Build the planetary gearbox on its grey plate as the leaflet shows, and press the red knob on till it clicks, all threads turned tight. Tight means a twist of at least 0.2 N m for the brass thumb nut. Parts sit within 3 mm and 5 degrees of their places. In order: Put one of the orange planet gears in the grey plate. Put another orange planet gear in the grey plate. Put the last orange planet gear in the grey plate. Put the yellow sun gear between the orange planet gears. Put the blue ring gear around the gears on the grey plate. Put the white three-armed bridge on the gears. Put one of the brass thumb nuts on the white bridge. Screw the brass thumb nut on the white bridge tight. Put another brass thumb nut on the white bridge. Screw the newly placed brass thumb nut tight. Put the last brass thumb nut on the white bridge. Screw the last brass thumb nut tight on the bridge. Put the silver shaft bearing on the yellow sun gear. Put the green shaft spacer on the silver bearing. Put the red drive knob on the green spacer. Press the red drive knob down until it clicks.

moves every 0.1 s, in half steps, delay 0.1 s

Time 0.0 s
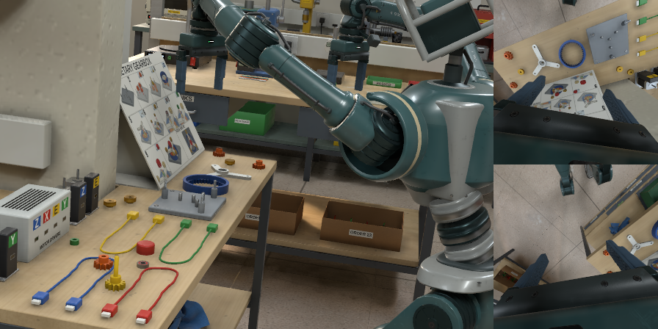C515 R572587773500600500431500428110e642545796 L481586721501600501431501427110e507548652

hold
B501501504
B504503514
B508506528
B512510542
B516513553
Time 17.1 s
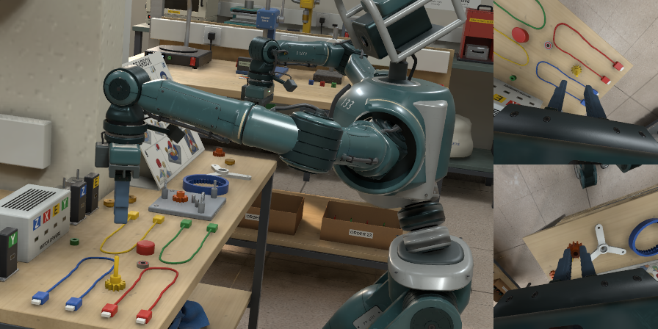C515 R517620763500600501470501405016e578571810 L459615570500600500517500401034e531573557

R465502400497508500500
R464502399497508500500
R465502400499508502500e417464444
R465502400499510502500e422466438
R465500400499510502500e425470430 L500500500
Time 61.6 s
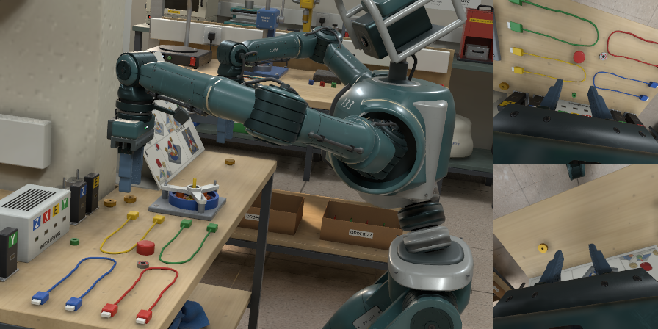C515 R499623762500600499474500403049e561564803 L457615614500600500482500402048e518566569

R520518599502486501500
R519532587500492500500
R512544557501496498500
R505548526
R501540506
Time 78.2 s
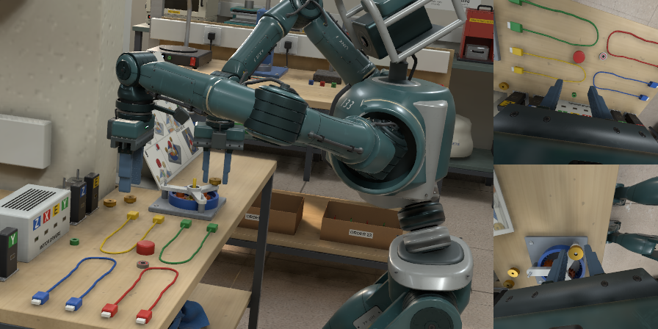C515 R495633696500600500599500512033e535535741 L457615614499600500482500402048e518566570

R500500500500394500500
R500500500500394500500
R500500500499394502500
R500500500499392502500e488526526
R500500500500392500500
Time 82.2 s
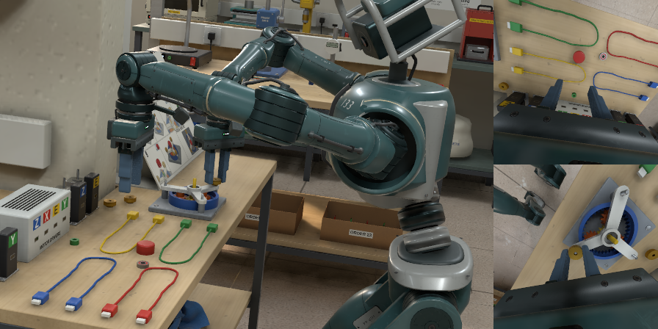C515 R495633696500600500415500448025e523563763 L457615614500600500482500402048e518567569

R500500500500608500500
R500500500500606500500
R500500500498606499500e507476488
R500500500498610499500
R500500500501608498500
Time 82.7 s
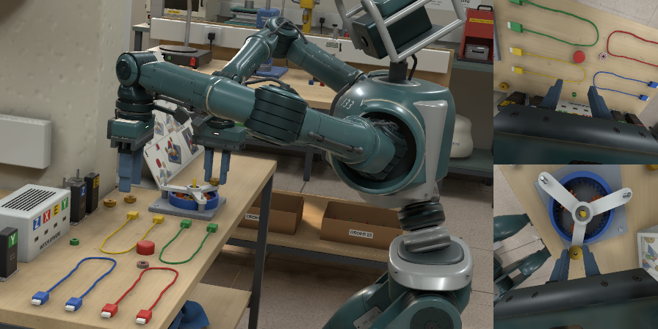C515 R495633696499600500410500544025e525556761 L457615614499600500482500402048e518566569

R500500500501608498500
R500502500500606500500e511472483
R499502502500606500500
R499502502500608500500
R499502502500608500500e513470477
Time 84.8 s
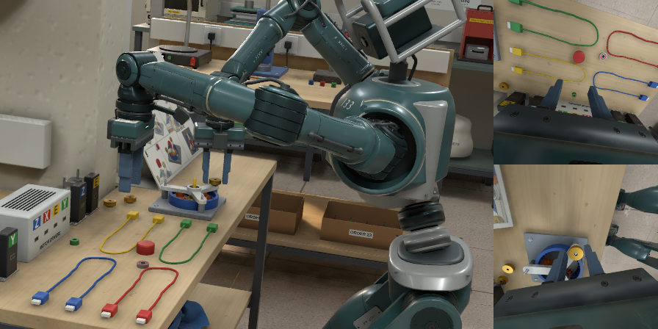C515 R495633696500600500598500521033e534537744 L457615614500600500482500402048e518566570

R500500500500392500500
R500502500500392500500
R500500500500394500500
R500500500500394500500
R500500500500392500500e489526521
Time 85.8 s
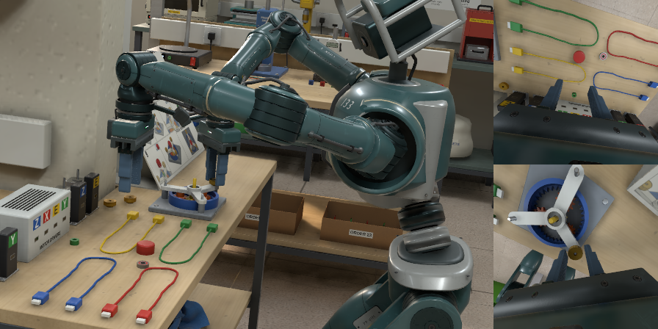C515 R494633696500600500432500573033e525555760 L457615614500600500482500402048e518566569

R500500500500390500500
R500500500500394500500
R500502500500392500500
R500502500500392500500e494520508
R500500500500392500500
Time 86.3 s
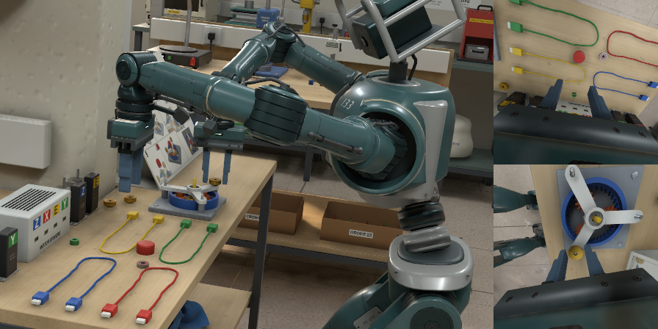C515 R494633696500600500400500491033e524560762 L457615614500600500482500402048e518566569

R500498500500392500500
R500500500500392500500
R500500500500390500500e496516505
R500500500499392502500
R500500500500392500500
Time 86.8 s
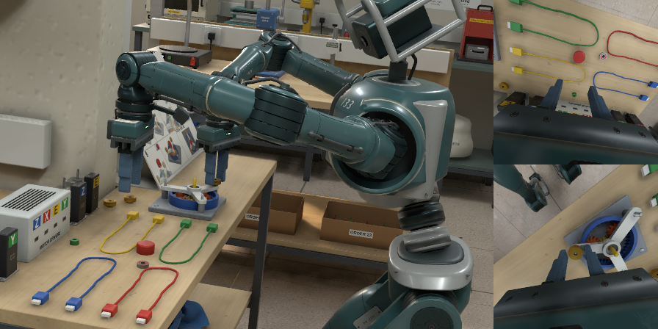C515 R494633696500600500454500411033e522565764 L457615614500600500482500402048e518566569

R500502500500392500500
R500500500500398500500
R500500500500438500500
hold
hold
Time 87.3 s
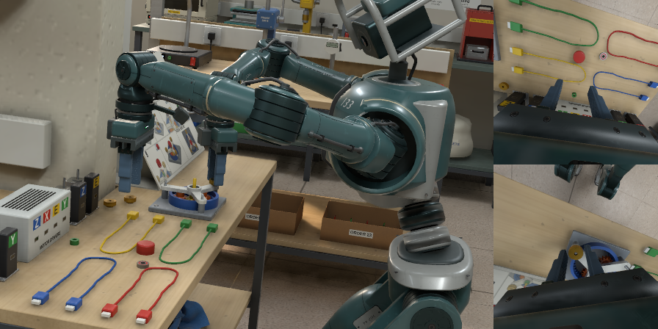C515 R494633696500600500539500408033e521570765 L457615614500600500482500402048e518566569

R500500500500500500467
hold
hold
hold
R500500500500508500500e503490500
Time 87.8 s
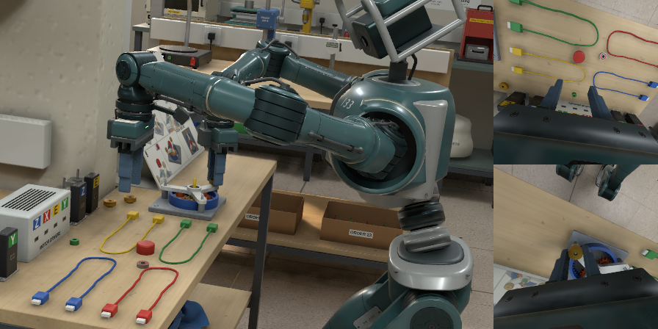C515 R494633696500600500540500408025e521570765 L457615614500600500482500402048e518566569

R500500500500546500500
R500500500500586500500
R500500500500602500500
R500500500500608500500e504480495
R500500500500608500500
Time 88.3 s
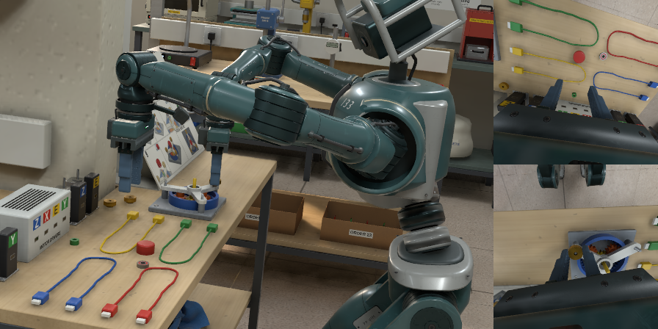C515 R494633696500600500488500401025e522568765 L457615614500600500482500402048e518566570

R500500500501610498500
R500500500501608498500e506478492
R500500500500608500500
R500500500500608500500
R500500500501608498500e506476489
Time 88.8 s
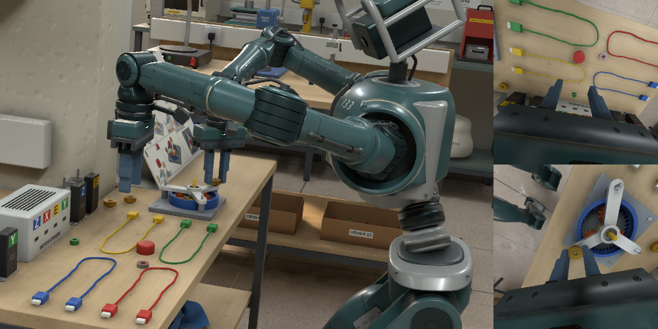C515 R494633696500600500410500457025e523562763 L457615614500600500482500402048e518567570

R500500500501608498500
R500500500500608500500
R500500500498610499500
R500500500498610499500e508472486
R498500499500608500500
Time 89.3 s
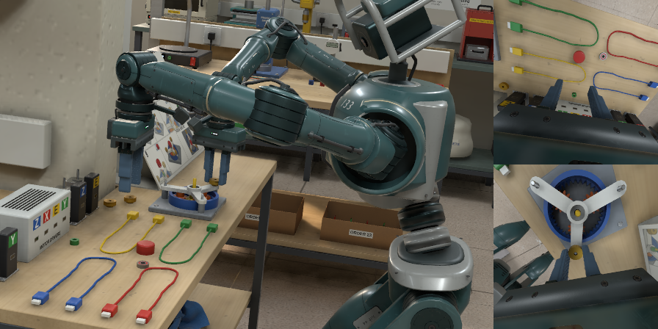C515 R495633696500600500422500562025e526554759 L457615614500600500482500402048e518566570

R498500499500608500500
R499500502500608500500
R499500502498608499500e511470479
R499500502498608499500
R499500502500606500500
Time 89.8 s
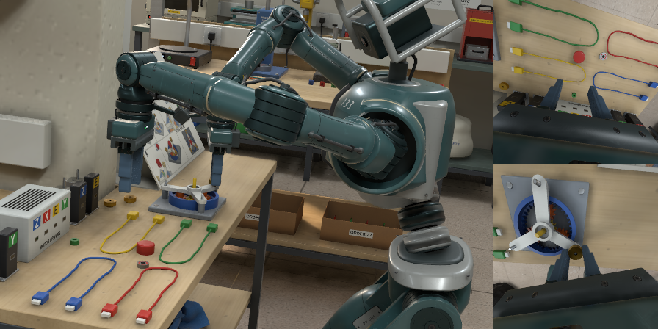C515 R495633696500600500501500600025e528548755 L457615614500600500482500402048e518566569

R499500502500598500500
R499500502500586500500
R499500502500572500500
R499500502501556498500
R500500500501534498500
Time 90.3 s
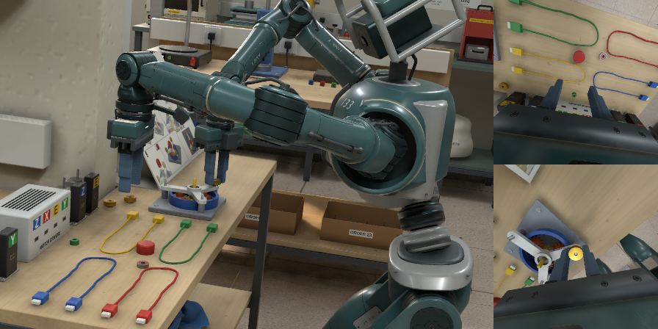C515 R494633696500600500575501566026e531541750 L457615614500600500482500402048e518566570

R500500500500512500500
hold
hold
R500500500500502500510
hold
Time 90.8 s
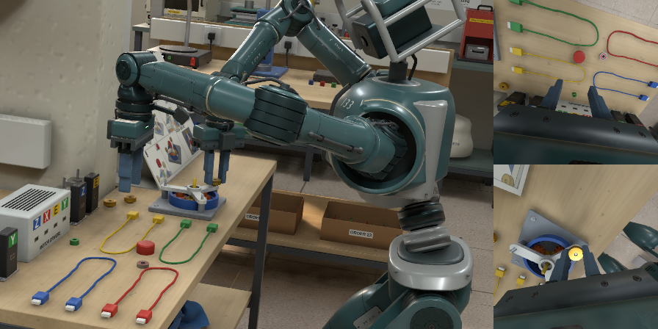C515 R494633696500600500584500554025e531541749 L457615614500600500482500402048e518566569

R500500500500500500500
hold
hold
hold
R500480500
R500458503500494500500
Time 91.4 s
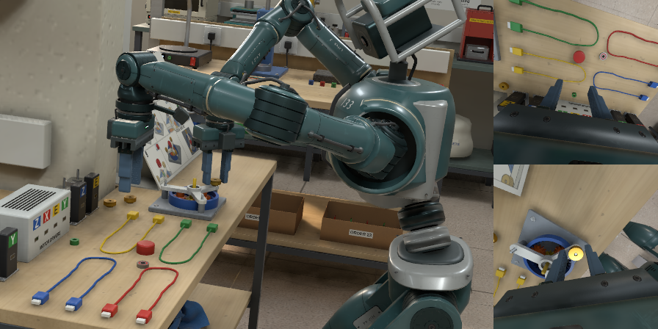C515 R495633696500600500584500554035e531541748 L457615614500600500482500402048e518566569

R501446506500466500500
R503450512500434500500
R505460526500412500500
R509472537500402500525 L500500503
R512480544500396500500e512518560 L497502520
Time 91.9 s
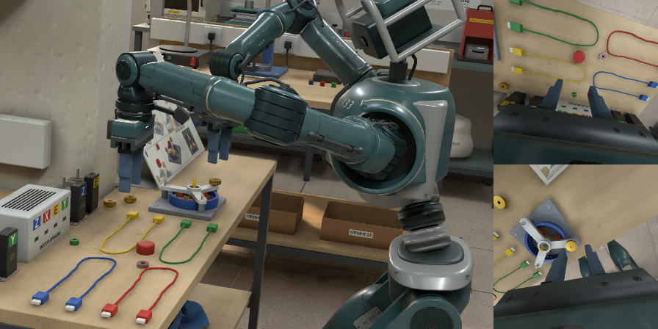C515 R495620700500600500546500589035e534540757 L457615614500600500482500402048e518566569

R512484547500396500500e515520559 L496506542
R512486550500396500500e515524559 L492508570
R512488550500396500500e515526557 L491510591
R512488547500396500500 L489512603500502500500
R512488547500398500500 L489514603
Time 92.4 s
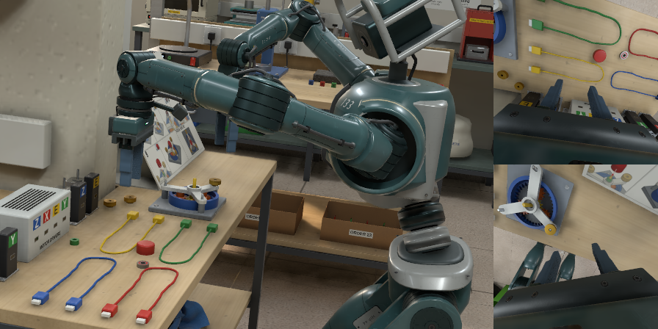C515 R499616714500600500444500583060e539547776 L455617633500600500481500402048e509564581

R512486547500396500500 L489514603
R513486548500394500500e523526545 L489512603
R512486547500396500500e525522539 L488512601
R512486547500396500500e524526538 L489512600
R511486549500396500500e525526537 L489514603
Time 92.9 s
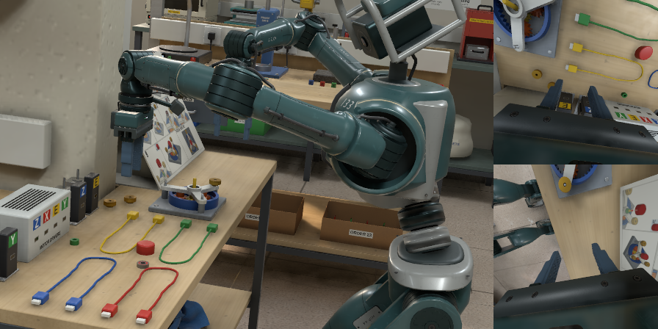C515 R502612726500600499401500510060e544553786 L452620658500600500481500402048e500564598

R511488549502398501500e526524535 L489514600
R512488547502396501500e526524532 L489528593
R512486547500396500500e527524531 L492542577
R512486547501396498500e528524529 L493550548
R513488548501402498500e528524526 L497548520
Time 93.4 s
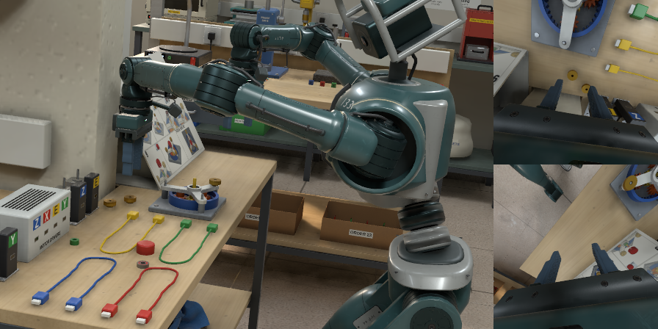C515 R505609739500600499435499424060e552560796 L449628682500600500481500402048e494567621

R514486554500422500500e535520527 L499536504
R515484557500450500500 L500520500
R513486548502474501500 L501510498
R507490533
R504494518
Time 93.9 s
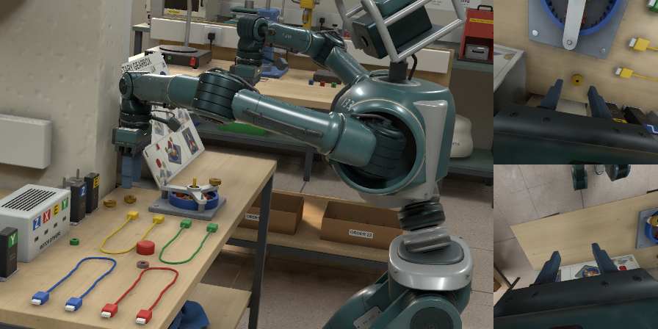C515 R509605752500600500481500402060e561566803 L449635684500600500481500402048e493572624

hold
hold
hold
L501512498500500500492
L500526497
L500534497
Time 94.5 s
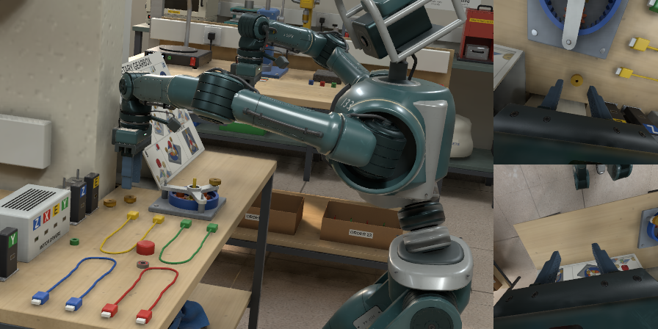C515 R509605754500600500481500402060e562566804 L449636683500600500481500402042e493572623

L501532498
L501524498
L500516500
L500508500
L500504500
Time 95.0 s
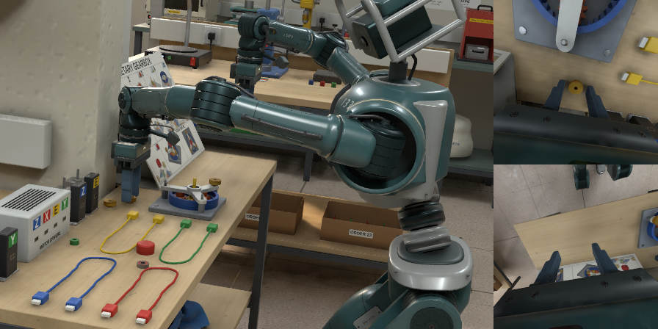C515 R509605754500600500481500402060e562566804 L449643683500600500481500402040e493575623

L500502500500500500460
hold
hold
hold
hold
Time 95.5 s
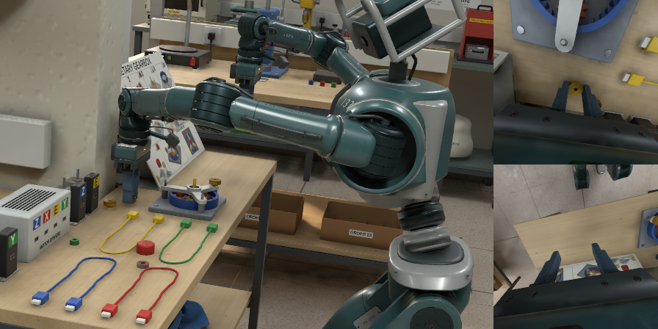C515 R509605754500600500481500402060e562566804 L449644683500600500481500402025e493576623

hold
L500478500
L500454500500498500500
L500432500500492500500e509460502
L500426500500480500500
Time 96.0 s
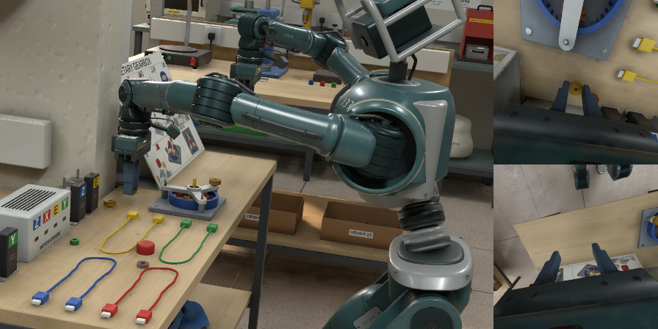C515 R509605754500600500481500402060e562566804 L449637683500600500482500402025e493574623

L503436500500448500500
L507452498500416500500
L511464496500400500500
L515468494502396501500
L522472491502396501500e515464481
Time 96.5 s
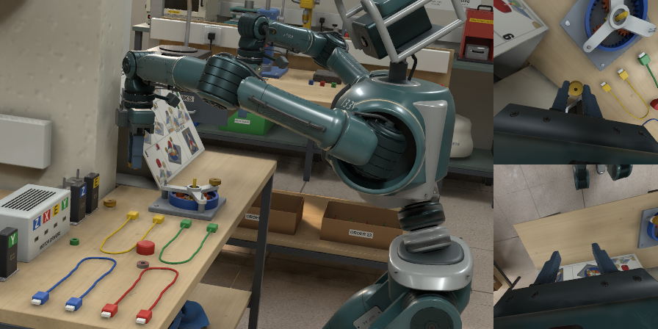C515 R509605754500600500481500402060e562566804 L451623682500600500545500411025e496564623

L529478489500396500500e516460482
L533486487500396500500e516464479
L534492486500396500500e517468478
L535496487500396500500e519470479
L535498487500396500500e519468482
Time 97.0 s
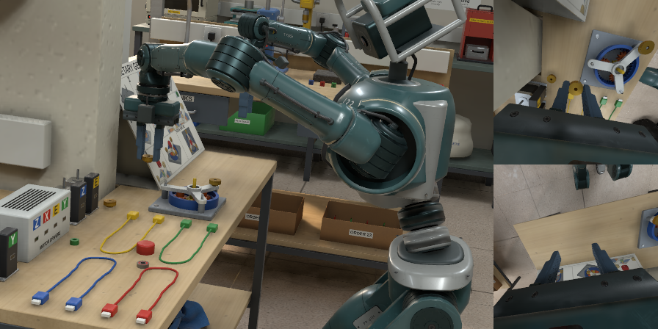C515 R509605754500600500481500402060e562566804 L459619679500600500599500487025e500555617

L537500485500396500500e521466483
L537500485500396500500e522466484
L537500485500396500500e525466487
L535498487500396500500e517478481
L535498487500398500500e514486478
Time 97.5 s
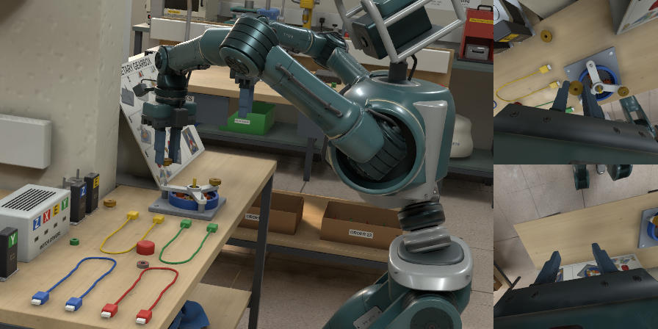C515 R509605754500600500481500402060e562566804 L469618675500600500567500575025e505546613

L535500487500396500500e513488477
L537500485500394500500e516486479
L535500487500398500500e514488478
L535500487500398500500e511492479
L538500486500400500500e513490480
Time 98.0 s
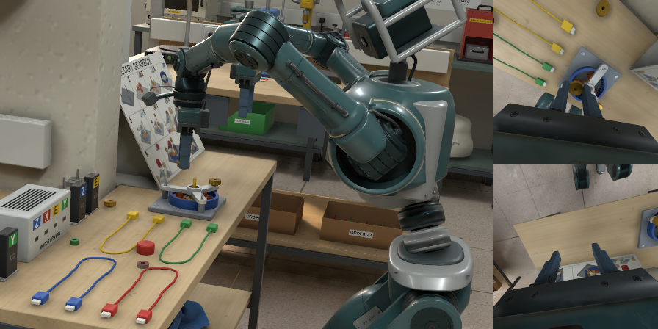C515 R509605754500600500481500402060e562566804 L479619672500600500477500597025e509542607

L543508483500416500500e516488479
L546518482500440500500e509500475
L535534487500468500500e498512483
L518546493
L506538499
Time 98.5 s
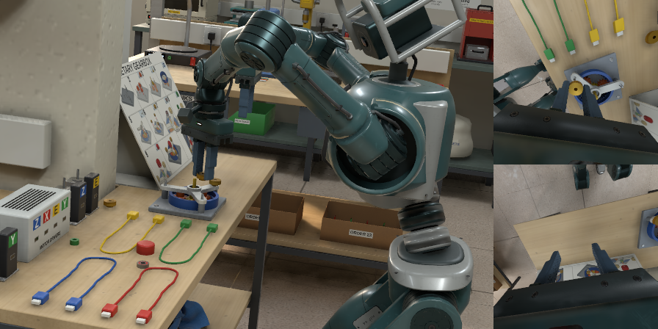C515 R509605754500600500481500402060e562566804 L489624668500600500429500570025e512541601

L501524498
L500510500
hold
hold
hold
hold
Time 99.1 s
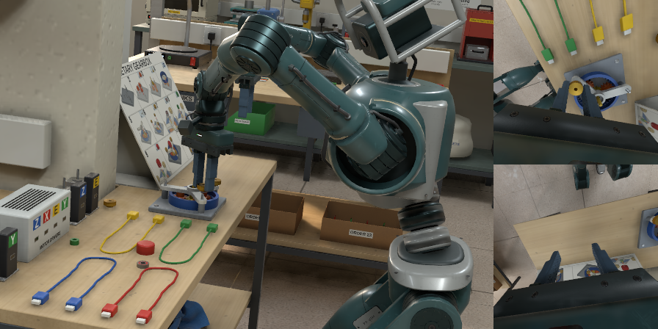C515 R509605754500600500481500402060e562566804 L489628668500600500429500570025e510543602

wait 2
L500504500
L500510500e491512496
L500514500e488520493
L500514500e489518494
L500516500e491514498
L500514500
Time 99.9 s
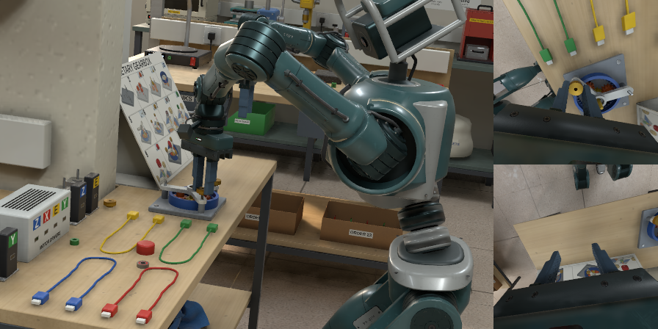C515 R509605754500600500481500402060e562566804 L489631668500600500429500570025e508546601

L500508500
hold
hold
L500502500500542500500
L500502500500586500500
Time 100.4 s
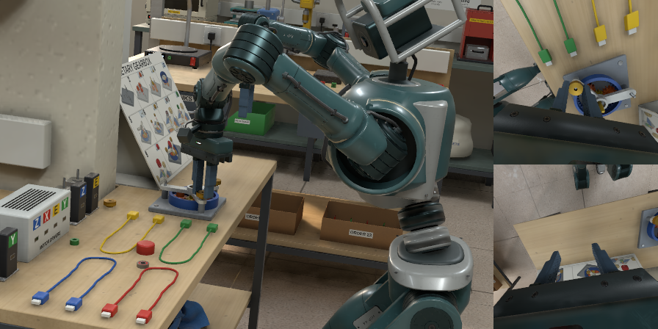C515 R509605754500600500481500402060e562566804 L489633668500600500431500572025e507547601

L500502500500604500500
L500502500500604500500
L499502502500604500500e492520491
L499502502500604500500
L499502502500606500500
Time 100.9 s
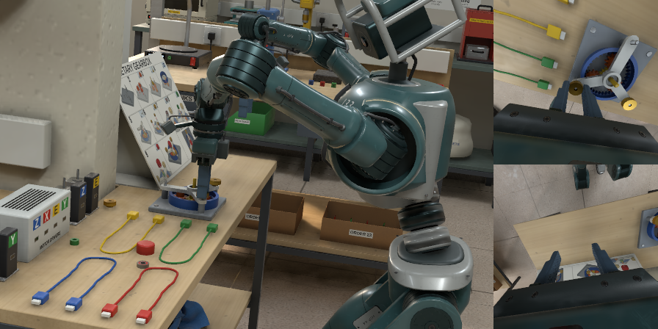C515 R509605754500600500481500402060e562566804 L489633667500600500518500598025e505553598

L499502502500604500500
L499502502500604500500e494518495
L499502502500604500500
L499502502500604500500
L499502502499604502500
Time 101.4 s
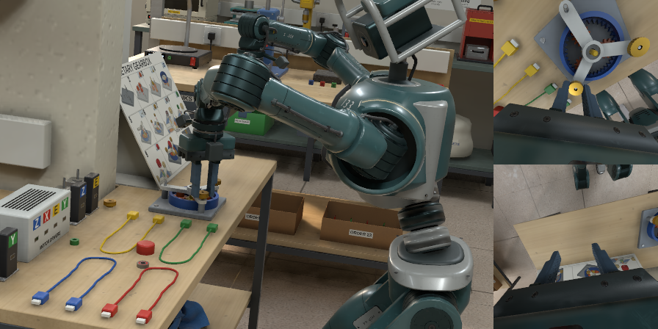C515 R509605754500600500481500402060e562566804 L489633667500600500592500540025e503559596

L499502502499604502500e494516498
L499502502500606500500
L499502502500604500500e496512499
L499502502500604500500
L499502502500604500500
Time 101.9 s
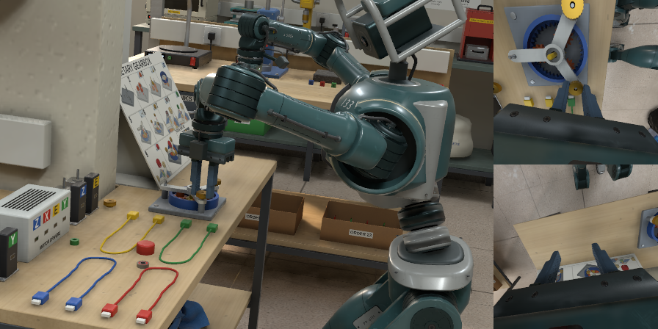C515 R509604754500600500481500402060e562566804 L489633667500600500585500447025e501564594

L499502502500604500500
L499502502499604502500e497510500
L499502502499602502500
L499502502500604500500
L499502502498606499500
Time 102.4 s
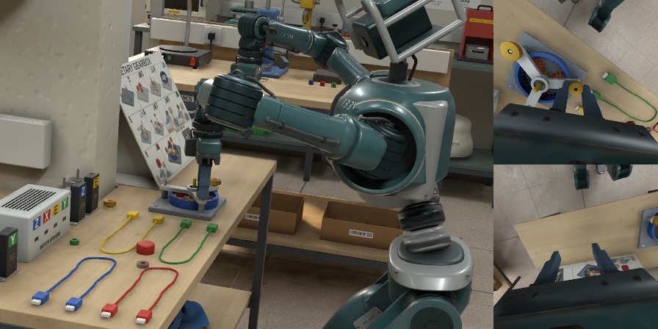C515 R509605754500600500481500402060e562566804 L489633667500600500505500400025e501567594

L499502502498606499500e497506500
L499502502500602500500
L499502502499602502500
L499502502499598502510
L499502502500562500508
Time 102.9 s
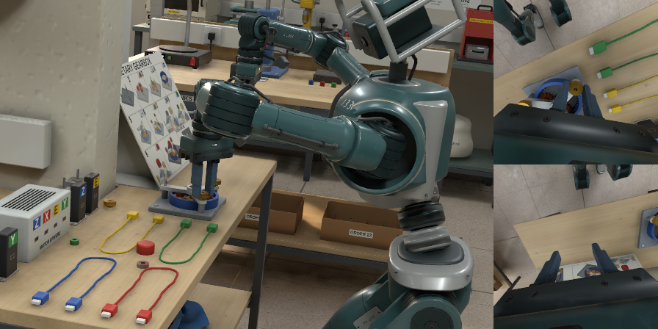C515 R509605754500600500481500402060e562566804 L489633667500600500420500440025e500571593

hold
hold
hold
hold
L500500500500456500500
L501500498500414500500e503484502
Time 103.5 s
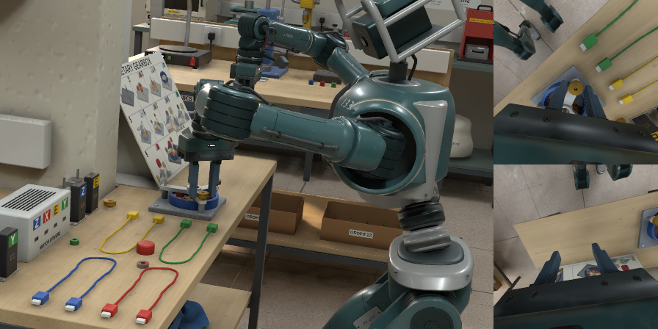C515 R509605754500600500481500402060e562566804 L489633668500600500413500452033e499572593

L501500498500396500500
L500498500500394500500
L500500500500394500500
L500500500500396500500e503484502
L500500500500396500500
